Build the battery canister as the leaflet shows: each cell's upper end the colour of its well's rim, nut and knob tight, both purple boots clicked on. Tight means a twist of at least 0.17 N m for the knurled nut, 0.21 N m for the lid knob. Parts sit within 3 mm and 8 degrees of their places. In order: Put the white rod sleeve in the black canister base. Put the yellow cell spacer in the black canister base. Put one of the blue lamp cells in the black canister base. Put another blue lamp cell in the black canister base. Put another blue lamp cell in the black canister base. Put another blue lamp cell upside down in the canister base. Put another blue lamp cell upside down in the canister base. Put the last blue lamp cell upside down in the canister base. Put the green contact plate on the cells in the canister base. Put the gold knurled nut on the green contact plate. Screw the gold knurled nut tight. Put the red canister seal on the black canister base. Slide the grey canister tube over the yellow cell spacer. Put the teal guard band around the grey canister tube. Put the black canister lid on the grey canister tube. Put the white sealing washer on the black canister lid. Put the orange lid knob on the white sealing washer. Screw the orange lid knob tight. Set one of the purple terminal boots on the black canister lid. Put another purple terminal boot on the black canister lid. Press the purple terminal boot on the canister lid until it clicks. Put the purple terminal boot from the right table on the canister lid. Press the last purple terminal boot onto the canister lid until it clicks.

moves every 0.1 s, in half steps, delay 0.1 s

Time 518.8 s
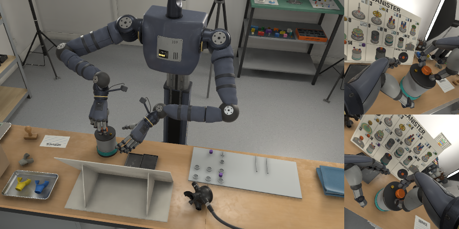C541 R431744499500600500495500400035t515522624i524572626m507572626r490540566l478539559e375696582 L449755497417555508510500600096t515518620i521389621m504389623r487388619l472391599e570722508

hold
hold
hold
hold
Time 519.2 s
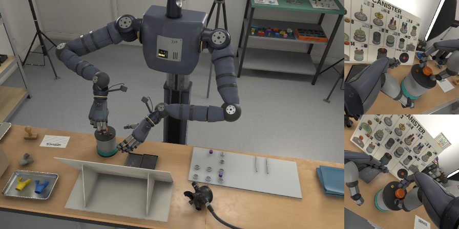C541 R431744499500600500495500400035t515522624i524572626m507572626r490540566l478539559e375696582 L450755497417555508510500600096t515518620i521389621m504389623r487388619l472391599e572721508

Lt500498501i501501501r500511502l500502501
Lt500497502i502503502m501502501r500538498l502525509
Lt500495503i502505503m502504502r501564474l505556499
Lm502504502r502558449l507565471
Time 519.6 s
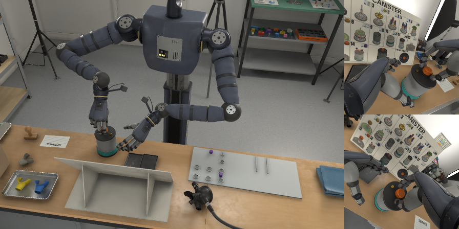C541 R431744499500600500495500400035t515522624i524572626m507572626r490540566l478539559e375696582 L450755497417555508510500600096t515516622i523391623m505390624r488414620l473406606e572721508

Lr501532455l505542453
Lr501507476l502515465
Ll500500484
Lr501500498
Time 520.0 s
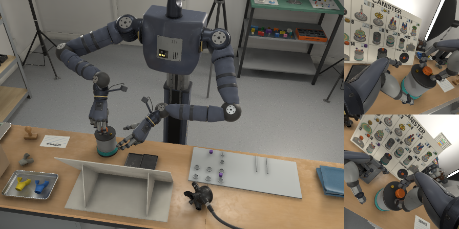C541 R431744499500600500495500400035t515522624i524572626m507572626r490540566l478539559e375696582 L450755497417555508510500600096t515512623i523394624m506393625r490460571l479461563e572721508

R497484503500502500500 L508486500r500500498l500499497
R491458502500504500500 L518464500499504496500t500498501i500501500m500501500r500500496
R467450511500512500500 L547468501495510488500t500486501i500509501m500509500
R431462524500526500500 L581492503492516483500t500483501i500513501m500512500e573446486
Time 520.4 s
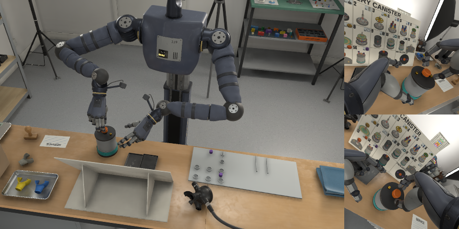C541 R429738500500600499492499400035t515522624i524572626m507572626r490540566l478539559e374694582 L453750497418557510512500599096t515511623i523396625m506394625r490460568l478460560e574719506

R409474533500534500500 L602510506490520480500i501514500m500512500r500500499e590438492
R403480536501536499500 L604514506488520478500t500489500i501512500m500512500e591438502
R403482536501538499500 L606516504489520475500t500486500i500512500m500512500e587436511
R403482536500538500500 L606516502489522475500t500486500i500513500m500512500e583434517
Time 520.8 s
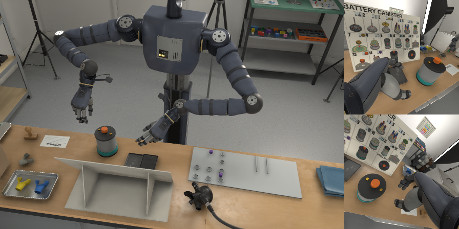C541 R409732507501600500467500406035t515522624i524572626m507572626r490540566l478539559e370686595 L476752497430570515526505596066t515493624i524413625m506410625r490460566l478460560e592706505

R404482537501536501500 L605514500490522477500t500488500i500512500m500512500e581434524
R406482539501536501500 L605514500491520478500t500491500i500512500m500512500e572434529
R406482539500536500500 L605512500490520477500t500492500i500510500m500512500
R407482540500536500500 L605512500490520477500t500498500i500505500m500507500
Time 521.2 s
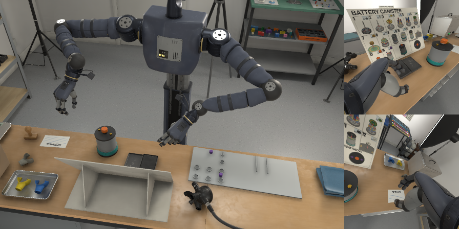C541 R387728515501600500441500419035t515522624i524572626m507572626r490540566l478539559e369678609 L500756497447583518542507590036t515478624i524428625m506425625r490460566l478460560e610692510

R407482543501538501500 L605512500491520478500t500498500i500503500m500505500
R407482543501538501500 L605512500491520478500t500498499i500502499m500502499
R408482544500536500500 L605512497490518477500t501486497i499508498m500506498r500500497l501500498
R410484546500536500500 L605514497490518477500t500497500i500502500m500502500r500500499l501500500e544464558
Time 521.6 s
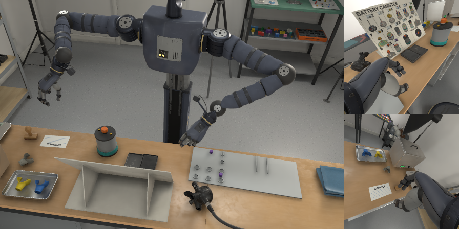C541 R367724525501600500421500439035t515522624i524572626m507572626r490540566l478539559e370671619 L525759497464592518556506583026t515474624i524434625m506432625r490460566l478460560e623679520

R423486540501532501500 L602514497491520478500t501489497i499505499m500506498r500500498l500500498e543476563
R442488528501524501500 L601512499490520480500t499504501i500497501m500498501r500500501l500501501
R464492516501514501500 L588510496491516481500t499505501i500497501
L567508497494512484500
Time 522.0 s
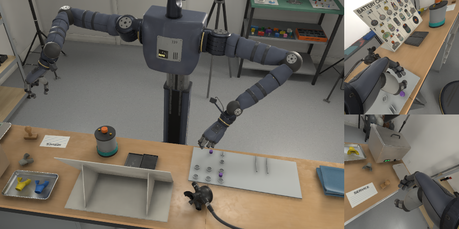C541 R351721533501600500410500457035t515522624i524572626m507572626r490540566l478539559e372667625 L548762496481597514567502574016t516467623i523436625m506435624r490460565l479461559e633673535

R499500501500502500500 L543506500496510490500t500504501
L518504500
hold
hold
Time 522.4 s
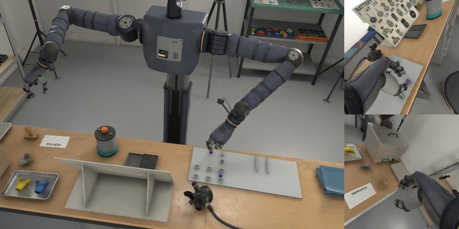C541 R351721534501600500409500459035t515522624i524572626m507572626r490540566l478539559e372667625 L556763496487598513571500570025t515473624i523434626m506433625r490460566l479461560e637673542

hold
hold
L500520500
Re499500501 L500540500499500499500e489506472
